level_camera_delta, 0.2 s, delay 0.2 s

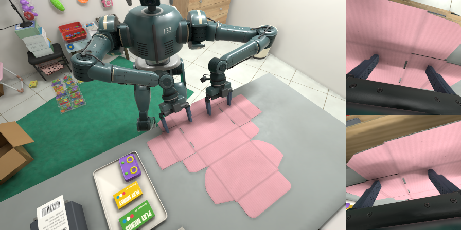R 16 643 438, 26 85 -45, 87 0 50, 110. L 215 644 536, 17 94 -31, 87 0 49, 110. Base. Camera 661, -1 79 61, 100 2 0

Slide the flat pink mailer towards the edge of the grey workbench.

R498504503502500502501 L499503503502500501500
